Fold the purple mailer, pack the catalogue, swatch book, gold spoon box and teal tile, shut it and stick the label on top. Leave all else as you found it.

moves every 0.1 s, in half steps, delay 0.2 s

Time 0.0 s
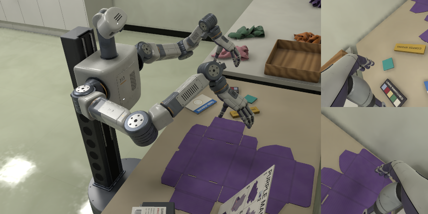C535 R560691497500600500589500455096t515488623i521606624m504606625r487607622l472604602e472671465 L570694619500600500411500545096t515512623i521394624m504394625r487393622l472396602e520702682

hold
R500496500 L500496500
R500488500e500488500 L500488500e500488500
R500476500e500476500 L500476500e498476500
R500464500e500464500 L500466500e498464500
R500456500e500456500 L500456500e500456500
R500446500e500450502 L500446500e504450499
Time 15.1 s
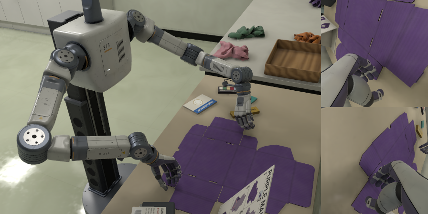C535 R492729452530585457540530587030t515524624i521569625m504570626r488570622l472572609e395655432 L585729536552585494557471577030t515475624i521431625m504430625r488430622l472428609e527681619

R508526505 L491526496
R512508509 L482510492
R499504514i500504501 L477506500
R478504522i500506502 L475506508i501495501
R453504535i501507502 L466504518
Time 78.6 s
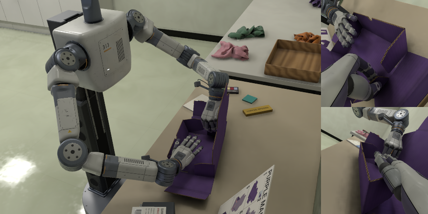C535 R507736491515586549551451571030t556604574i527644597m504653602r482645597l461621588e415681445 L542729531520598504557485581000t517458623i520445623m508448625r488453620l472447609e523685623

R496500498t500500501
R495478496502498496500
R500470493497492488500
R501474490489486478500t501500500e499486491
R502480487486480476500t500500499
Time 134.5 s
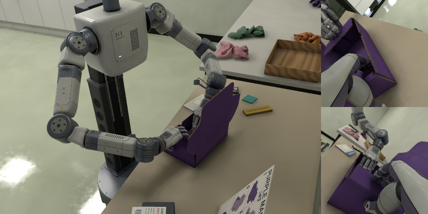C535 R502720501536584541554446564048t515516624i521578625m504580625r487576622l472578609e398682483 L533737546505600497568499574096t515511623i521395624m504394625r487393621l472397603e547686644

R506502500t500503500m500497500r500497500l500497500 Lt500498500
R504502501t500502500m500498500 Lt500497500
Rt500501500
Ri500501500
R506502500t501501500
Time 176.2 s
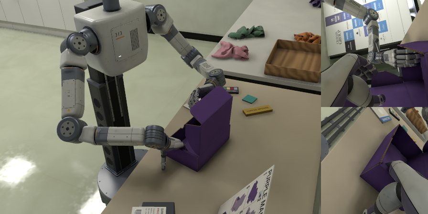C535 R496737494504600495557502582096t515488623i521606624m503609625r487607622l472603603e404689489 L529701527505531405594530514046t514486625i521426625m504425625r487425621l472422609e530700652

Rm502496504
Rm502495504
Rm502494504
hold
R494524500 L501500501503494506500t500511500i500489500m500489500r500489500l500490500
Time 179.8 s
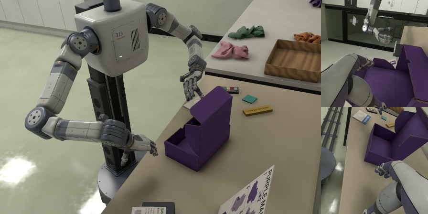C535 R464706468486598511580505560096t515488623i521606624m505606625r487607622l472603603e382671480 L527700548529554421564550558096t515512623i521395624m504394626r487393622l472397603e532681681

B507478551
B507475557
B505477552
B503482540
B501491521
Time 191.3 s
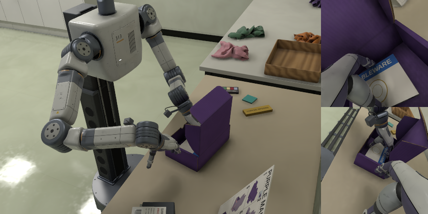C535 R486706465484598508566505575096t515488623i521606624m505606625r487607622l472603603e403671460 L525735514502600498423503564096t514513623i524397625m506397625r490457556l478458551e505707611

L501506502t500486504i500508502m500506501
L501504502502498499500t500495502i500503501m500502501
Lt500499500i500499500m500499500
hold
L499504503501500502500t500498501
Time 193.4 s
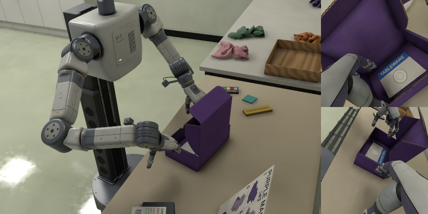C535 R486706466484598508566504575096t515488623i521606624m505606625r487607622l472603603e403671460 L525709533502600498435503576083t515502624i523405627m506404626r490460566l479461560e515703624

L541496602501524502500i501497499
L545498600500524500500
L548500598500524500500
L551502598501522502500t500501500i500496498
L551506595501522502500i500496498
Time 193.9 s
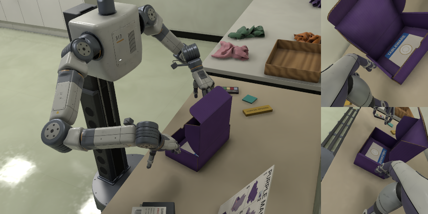C535 R486706465484598508566504575096t515488623i521606624m505606625r487607622l472603603e403671460 L535708560502600497453503588081t515500624i523404627m506405626r490460566l478461560e520695658

L553508594500524500500t500497500i500493498m500501500
L555508593500524500500t501490501i500496499m500505500r500500498l500500498
L557510594500524500500t501483501i500501500m500508500r500500497
L560512590500522500500t500503500i500498499m500499500r500500501l500501500
L560514587500522500500r500500502e491430539
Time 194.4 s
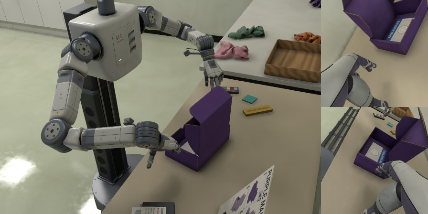C535 R486706465484598508566504575096t515488623i521606624m505606625r487607622l472603603e403671460 L549709585501600497473503596079t515498625i523403627m506406626r490460566l478460559e518671688

L560518587501524502500i501494498
L560522587501524502500i501495498
L561528585500524500500i501495498
L560538580500524500500i500494498
L553548568500524500500t500494501m500503500r500500499
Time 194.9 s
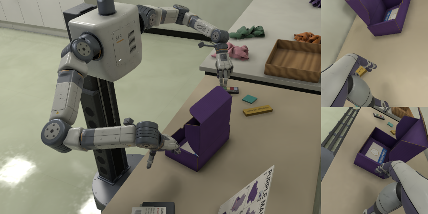C535 R486706465484598508566504575096t515488623i521606624m505606625r487607622l472603603e403671460 L565713609500600497493503600080t515500625i523405627m506405626r490460566l478461559e516655698

L539552546500526500500t501487501i500498500m500507500r500500497l501499498
L521544525502520499500t501482500i500501500m500509499l501499497
L508524509502512499500t501485500i500503501r500500497
Lt499511499i500498498m500494500r500500502l500500502
Li500498498
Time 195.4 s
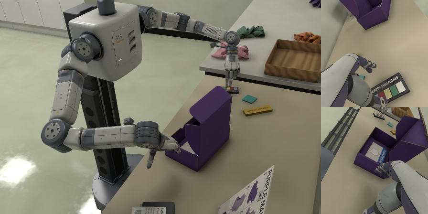C535 R486706465484598508566505575096t515488623i521606624m505606625r487607622l472603603e403671460 L576725624499600496514504599067t516490626i523404627m506411625r490460564l479461558e517664693

Lt499516499
Lt500505499m500501500
L501522502t501495500i500500501m500505500
L499554503t500496500i500506500m500504500
L499566503t500496500i500510500m500505500
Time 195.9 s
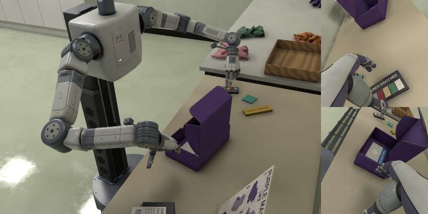C535 R486706465484598508566505575096t515488623i521606624m505606625r487607622l472603603e403671460 L577726624499600497516503599081t515500625i523403625m506406625r490460566l478461560e517665692

L501552502t500497500
L500530500t500495500i500497500m500504500
Lt500488499i500499500m500507499r500500497l500500498
Lt500497500i500502500m500502500r500499500l501500500
Lt500491500i500509500m500504500r500499498l501500498
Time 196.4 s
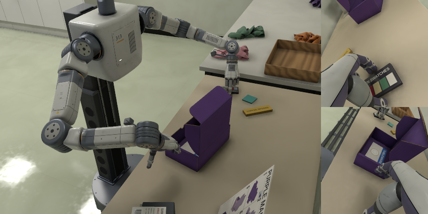C535 R486706465484598508566505575096t515488623i521606624m505606625r487607622l472603603e403671460 L577738625499600497516503599067t515495625i523411626m506413625r490460566l478461560e516672689

Lt501488499i500512499m500506499r500500497l501500497
Lt501483498i500512499m500509498r500500497l501500497
L500504500t501483498i500510499m500510499r500500497l500500498
Lt501482497i500510499m500511498r500500497l500500498
Ll500500498
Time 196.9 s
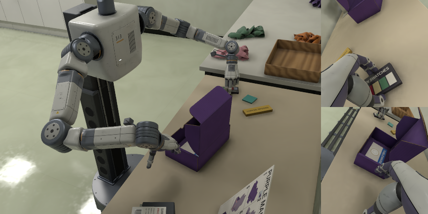C535 R486706465484598508566505575096t515488623i521606624m505606625r487607622l472603603e403671460 L577738625499600498516503599051t515486624i523419625m506419625r490460562l479461556e516672689

Lr500499497l500499498
Li499509499m499510498r500499497l500499498
Ll500499498
L500504500
Lr500499498l500499498
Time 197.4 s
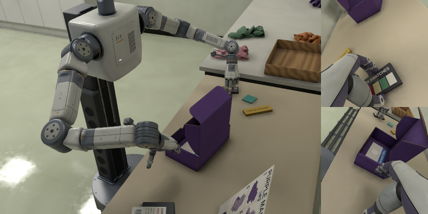C535 R486706465484598508566504575096t515488623i521606624m505606625r487607622l472603603e403671460 L577738625499600498516502599050t516486624i524421625m506421625r490459558l478460553e516672689

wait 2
L498496501
L498484501
L500464500
L499448498500498500500
L491434487500490500500
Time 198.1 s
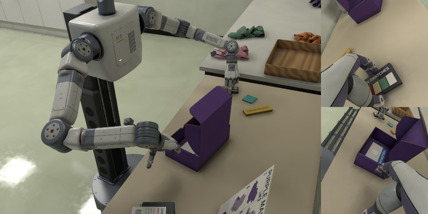C535 R486706465484598508566505575096t515488623i521606624m505606625r487607622l472603603e403671460 L577737625499600497516503599050t516486624i524421625m506421625r490458556l478458551e516671689

L482428471500480500500
L467434448500476500500e497446528
L455444429500476500500
L447454417498478501500
L445466414498478501500
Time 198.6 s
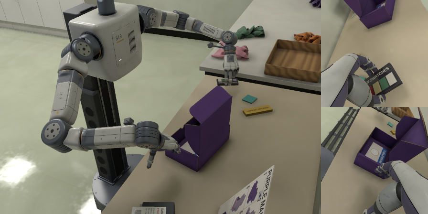C535 R486706465484598508566505575096t515488623i521606624m505606625r487607622l472603603e403671460 L573721619500600498504502600050t516486624i524421625m506421625r490458556l478458551e516660696

L445472410498476501500
L444478408500476500500
L445484407500476500500
L445486407498476501500
L447488406498476501500
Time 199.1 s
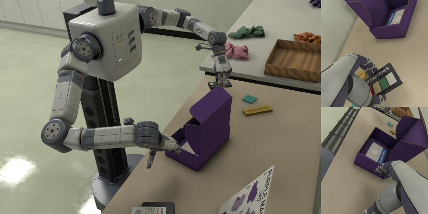C535 R486706465484598508566505575096t515488623i521606624m505606625r487607622l472603603e403671460 L558712596500600498483502599050t516486624i524421625m506421625r490458556l478458551e519661693

L448490407500476500500
L449492405499476498500e508594398
L449494405499476498500
L448496403500476500500t500481497m500510498r499499500
L450498404500476500500
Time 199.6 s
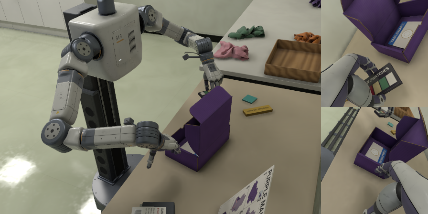C535 R486706465484598508566505575096t515488623i521606624m505606625r487607622l472603603e403671460 L545709572501600497463503593050t516486624i524421625m506421625r490458556l478458551e522683674

L452500402500476500500
L454502401500476500500
L455502400500476500500
L460504400499476498500
L465508397499478498500e477510382
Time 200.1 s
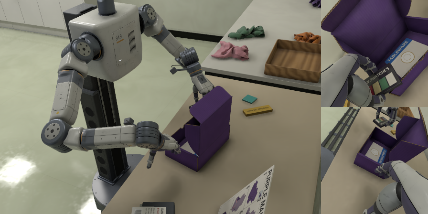C535 R486706465484598508566505575096t515488623i521606624m505606625r487607622l472603603e403671460 L531708546501600498443503582050t515486624i524421625m506421625r489457556l478458551e521699641

L473512398500478500500e496488393
L487512413500476500500e501482412
L500510433500478500500
L502508463500486500500
hold
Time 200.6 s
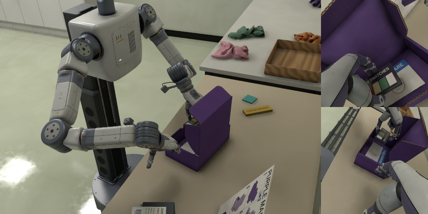C535 R486706465484598508566505575096t515488623i521606624m505606625r487607622l472603603e403671460 L524711520502600498427503568050t515486624i524421625m506421625r489457556l478458551e517700611

hold
hold
hold
L504532495
L508562490
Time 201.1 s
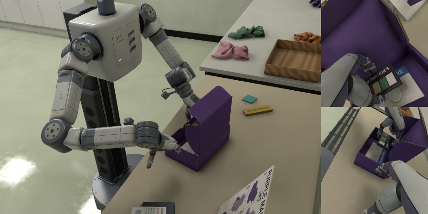C535 R486706465484598508566505575096t515488623i521606624m505606625r487607622l472603603e403671460 L524712515502600498423503564050t515486624i524421625m506421625r489457556l478458551e516700606

L506574494
L502564496
L500562500
L498558501e492508517
L498546501
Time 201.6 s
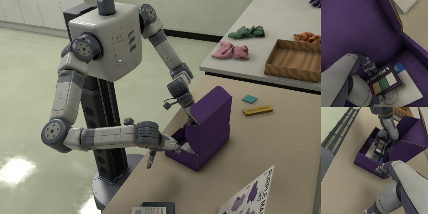C535 R486706465484598508566505575096t515488623i521606624m505606625r487607622l472603603e403671460 L525725514502600499423503564050t515486624i524421625m506421625r489457556l478458551e513702610

L500532500
L500518500
Lt502486499i499507500m500508499
Lt501495500i500502500m500503500
Lt500501500i500499500m500499500
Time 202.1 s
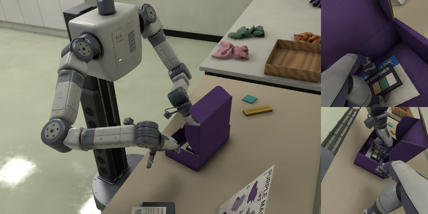C535 R486706465484598508566505575096t515488623i521606624m505606625r487607622l472603603e403671460 L525735514502600498423503564050t515486624i524421625m506421625r489457556l478458551e511704612

Lt500503500i500497500m500497500
Lt500505500i500495500m500495500
Lt501511500i500490500m500490500r500500503l500501504
Lt501513500i500492500r500501504l500501503
Lt501514500i500496500m500496500r500502507l501502506
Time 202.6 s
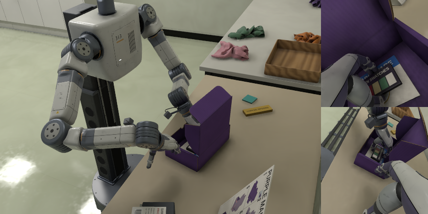C535 R486706465484598508566505575096t515488623i521606624m505606625r487607622l472603603e403671460 L525735514502600498423503564054t514487624i523418626m506417625r489457556l478458551e511704612

Lt501512500r500501504l501500503
Lt500510500r500499504l500500503
Lr500500502l500500502
Lt500504500r500500502
hold
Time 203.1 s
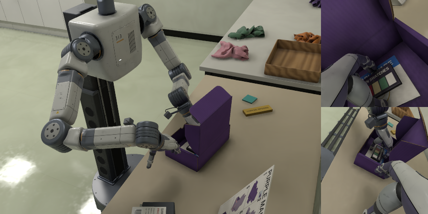C535 R486706465484598508566505575096t515488623i521606624m505606625r487607622l472603603e403671460 L525735514502600498423502564073t515499624i523411626m506411625r490459563l478460557e511704612

Lt500499500r500500501l501500501
Lt500498500r500501501
L499500503m500501500l501501501
L501466502t500489501i500505500m500505500r500501499l500500499
L500426500t500481501i500509500m500508499r500500497l500500497
L499400498t501480500i500509500m500509499l501500497
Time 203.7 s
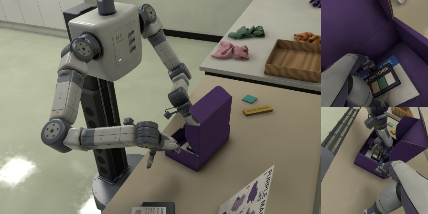C535 R486706465484598508566505575096t515488623i521606624m505606625r487607622l472603603e403671460 L525735514502600499423502564076t515502624i523411626m506411625r490459565l479461559e511704612

L498404504500502500500t500502499i500497500m500497500r500500502l500500502e524478475
L495428534500508500500r500500502l501501502
L492456566500514500500l500500502
L500470593500516500500r500500501l500500501
L512474604500518500500l500500501
